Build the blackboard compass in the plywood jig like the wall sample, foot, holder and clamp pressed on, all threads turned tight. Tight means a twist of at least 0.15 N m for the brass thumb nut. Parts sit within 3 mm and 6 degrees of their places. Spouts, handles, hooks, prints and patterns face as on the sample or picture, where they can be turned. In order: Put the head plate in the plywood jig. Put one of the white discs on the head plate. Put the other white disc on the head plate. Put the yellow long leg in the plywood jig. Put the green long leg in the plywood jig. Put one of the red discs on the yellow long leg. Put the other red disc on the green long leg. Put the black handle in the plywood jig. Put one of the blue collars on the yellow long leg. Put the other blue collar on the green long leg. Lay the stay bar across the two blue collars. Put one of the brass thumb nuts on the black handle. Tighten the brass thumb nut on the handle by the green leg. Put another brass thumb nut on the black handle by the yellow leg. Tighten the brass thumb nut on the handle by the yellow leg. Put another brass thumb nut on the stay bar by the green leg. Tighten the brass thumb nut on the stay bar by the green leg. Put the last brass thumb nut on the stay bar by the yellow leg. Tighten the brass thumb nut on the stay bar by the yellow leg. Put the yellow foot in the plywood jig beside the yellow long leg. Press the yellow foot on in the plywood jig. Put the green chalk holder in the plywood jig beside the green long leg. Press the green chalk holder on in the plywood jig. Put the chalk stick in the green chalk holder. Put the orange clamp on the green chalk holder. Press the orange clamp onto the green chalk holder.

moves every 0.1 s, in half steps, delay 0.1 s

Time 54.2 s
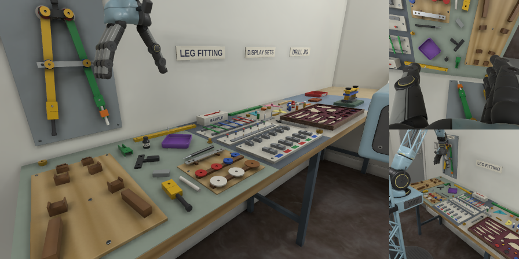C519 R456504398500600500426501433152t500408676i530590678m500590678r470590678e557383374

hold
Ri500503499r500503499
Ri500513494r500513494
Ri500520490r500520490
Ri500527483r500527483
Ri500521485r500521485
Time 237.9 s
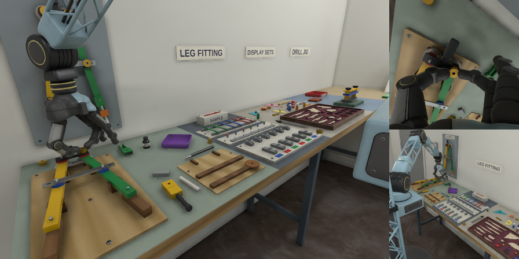C519 R412561389503600505551494586015t500479657i530595676m500518659r470595676e501433346

R500500500499534501500
R499500499500524500500
R499500499500510500500
hold
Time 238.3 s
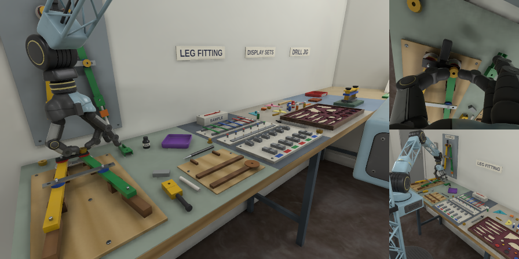C519 R412561389504600505564494577015t500479657i530595676m500518659r470595676e501434345

hold
R500500500499516501500
R500500500499530501500
R500500500500536500500
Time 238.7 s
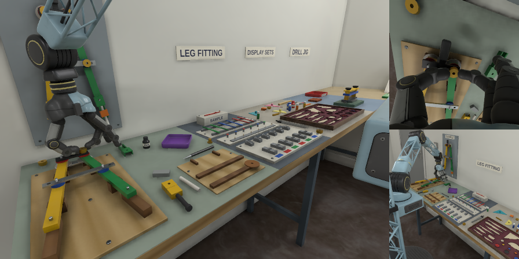C519 R412561389504600504568494573015t500479657i530595676m500518659r470595676e501434344

R500500500500534500500
R499500499499524501500
hold
Re503498508
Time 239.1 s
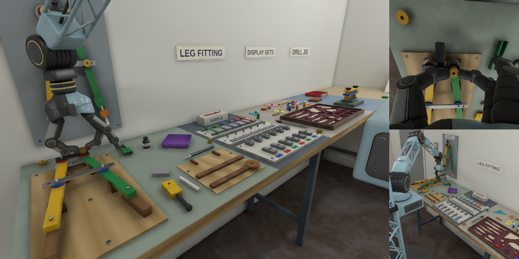C519 R412561389504600504580494559015t500479657i530595676m500518659r470595676e500435343

hold
hold
Rt500514492m500476486
Rt500505497m500491496
Rt500499500m500499500
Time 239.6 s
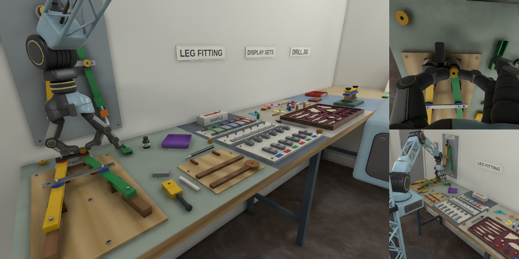C519 R412561389504600504580494559015t500479657i530595676m500518659r470595676e500435344

Rm500501500
Rt500499500
Rt500499500
Rt500497500m500501500
Rt500494500i500510495m500505500r500510495
Rt500494501i500517491m500505500r500519489
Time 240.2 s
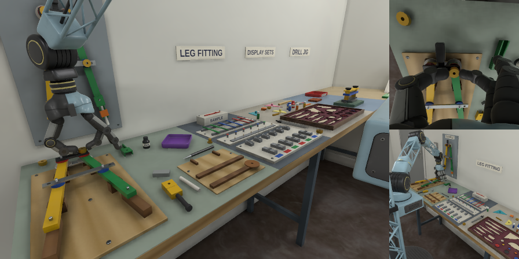C519 R412561389504600503581495558022t500476657i530596676m500521660r470595676e500435344

Rt500497501i500518489m500504500r500520488
R501498501i500514490m500501500r500518488
R501492501i500511491r500511492
R501482501i500510492r500507494
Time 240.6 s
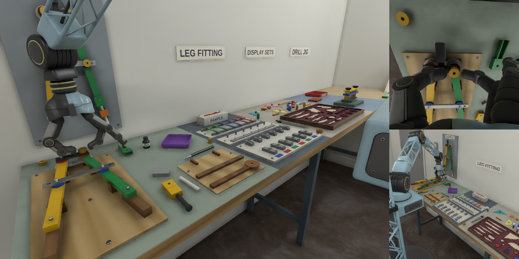C519 R412561389504600503581495558029t500473657i530614666m500525660r470617664e500434344

R507462501r500504496
R520450505500504500500t500501500i500504497
R552458512500510500500
R588476521500514500500
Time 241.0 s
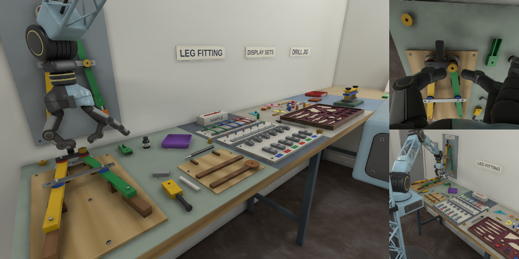C519 R415553389504600503582495557029t500473658i530625657m500525660r470624657e504427343

R615490528500520500500r500501500
R629494534499522499500
R636498535499524499500
R639500535499524499500
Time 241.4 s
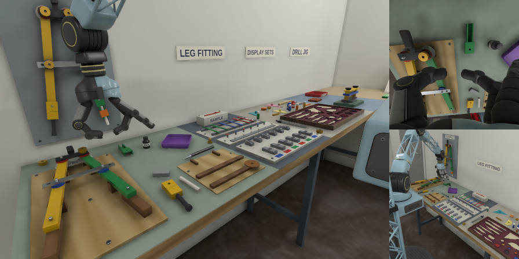C519 R435551394503600503588496547029t500473658i530625657m500525660r470625656e513415343

R638500534500524500500
R638500534500522500500
R638500534499522499500
R638498534500524497500
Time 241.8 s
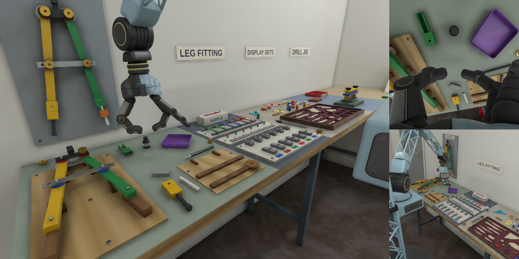C519 R463552401502600502595497531029t500473658i530625657m500525660r470625657e525402346

R636498535500524497500
R635498534500524500500
R636500535500524500500
R638500534499524499500
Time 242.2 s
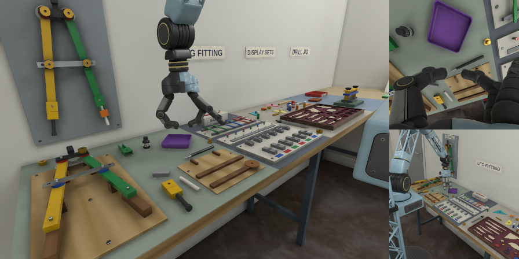C519 R495551408502600501599498512029t500473658i530625657m500525660r470625657e540392351

R636500532499522499500
R636500535501522499500
R638498534501524499500
R636498532500524500500e558480535
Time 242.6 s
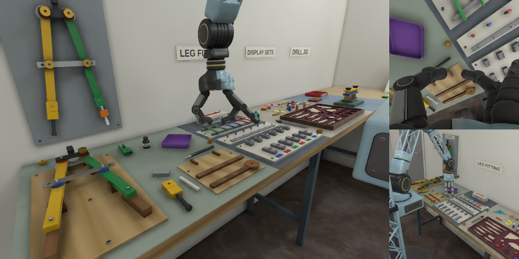C519 R519551414502600500600498498029t500473658i530625657m500525660r470625657e548388355

R636500535500524500500e558482537
R638500536499524499500e554486536
R638500534499524499500
R636500532500524500500
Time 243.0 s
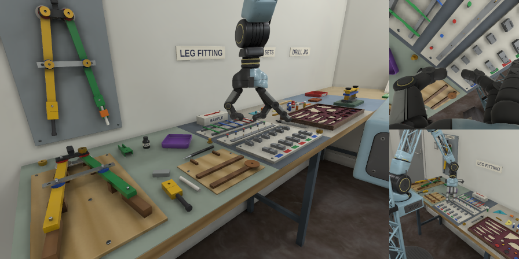C519 R551551422501600499598499479029t500473658i530625657m500525660r470625657e564383364

R638500534501522499500
R636500535501524499500
R636500532501524499500
R638500534500524500500
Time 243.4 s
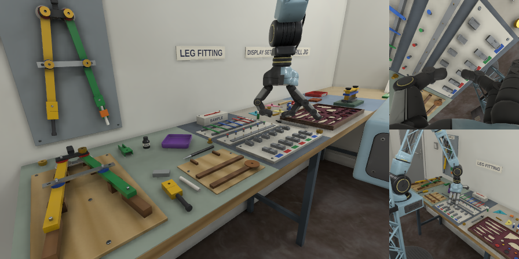C519 R576551428500600500594500465029t500473658i530625657m500525660r470625657e572382370

R638500534500522500500
R633502532501522499500
R622508530501522499500
R606516525501520499500
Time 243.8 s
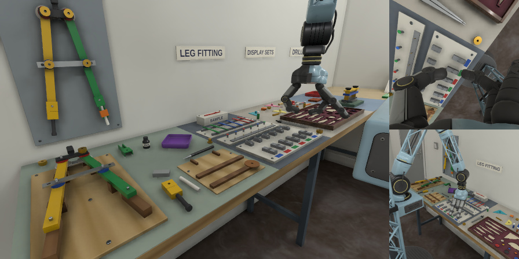C519 R604551434499600500587500450029t500473658i530625657m500525660r470625657e584383379

R581530520499514499500
R554538513499508499500
R527536507501504499500
R511524503
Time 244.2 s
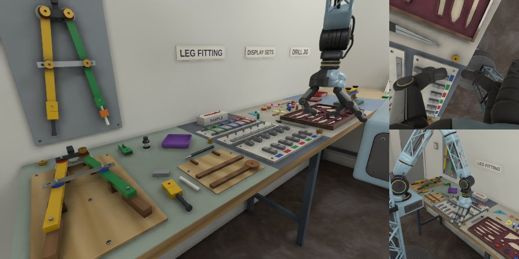C519 R622558439499600499581500441029t500473658i530625657m500525660r470625657e592389391

R501512499
hold
hold
hold
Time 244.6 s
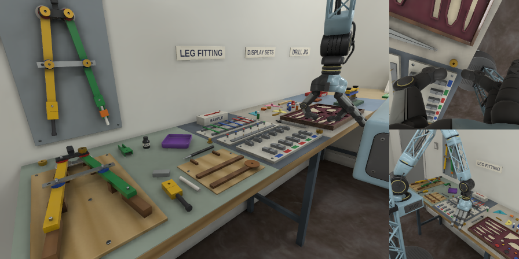C519 R623560439500600500580500441029t500473658i530625657m500525660r470625657e592389392

hold
R500506500500498500500
R500514500500494500500
R499526501500490500500
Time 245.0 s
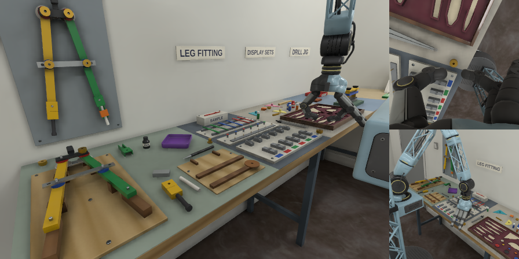C519 R623561439500600500581500441029t500473658i530625657m500525660r470625657e593390394

R497534500499488501500
R497538500499490501500
R499536499500494500500
R499528499
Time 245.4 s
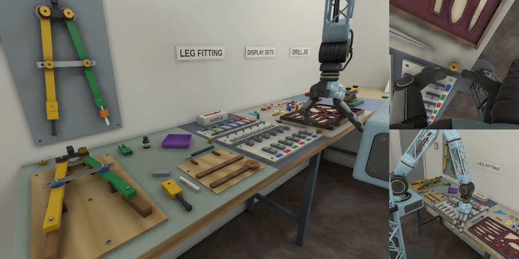C519 R622568439499600499585500448029t500473658i530625657m500525660r470625657e596394400

R499520499
R500510500500500500500
hold
hold
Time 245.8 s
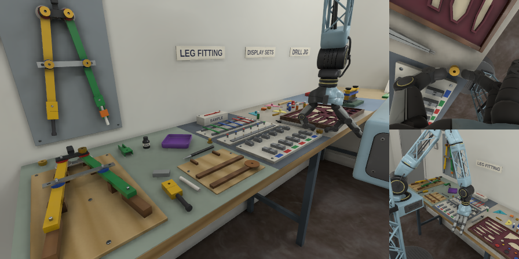C519 R622572439500600500585500448029t500473658i530625657m500525660r470625657e597396402

hold
Rt500503500m500497500
Rt500505500m500495500
hold
Rt500503500m500495500
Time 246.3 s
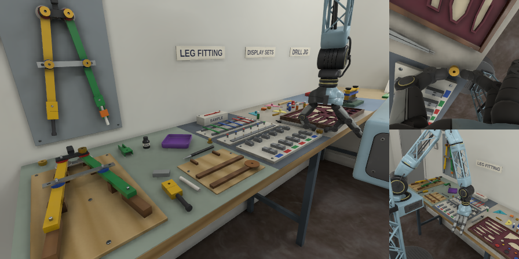C519 R622572439500600500585500448021t500477658i530625657m500521660r470625657e597396402

Rt500503500m500495500
Rt500503500m500495500
Rt500499500m500500501
Rt500500499m500498499r500499501
R500500500t500502498i500497503m500496497r500496503
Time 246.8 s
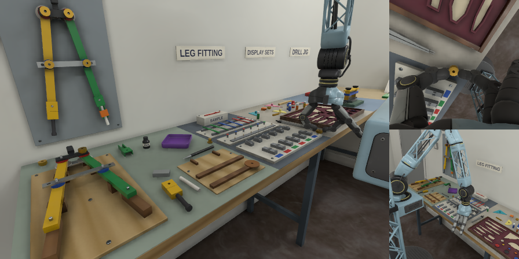C519 R622571439500600500585500448017t500478658i530625657m500518660r470625657e597396402

Ri500494505r500494505
R500496500t500503499i500493506m500495498r500493506
R500488500i500494505m500496499r500492506
R500470500i500494505m500495499r500493506
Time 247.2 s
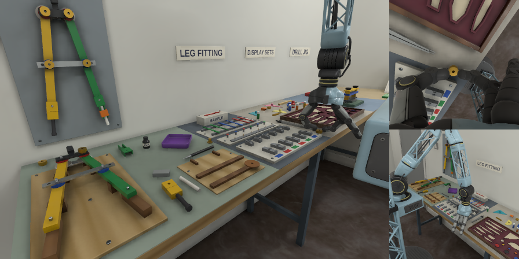C519 R622571439500600500585500448015t500478658i530619662m500517659r470619662e597396402

R497450500t500504498i500495504m500494498r500494504
R484434496500498500500t500505498i500496503m500493497r500493504e475460440
R462422491500496500500t500506498i500496503r500494504e468452421
R436424482500494500500i500496503m500492497r500492505e466452414
